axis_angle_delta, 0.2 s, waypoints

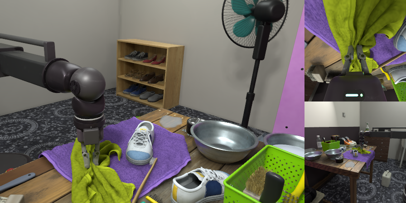R 712 -532 27, 1 1 -100, 97 25 1, 7. Camera 802 -1044 368, 9 94 -33, 100 -7 6

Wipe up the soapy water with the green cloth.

position: 0.0 0.0 -0.1; rotation: -0.35 0.81 0.47 0.7; gripper: 0.7
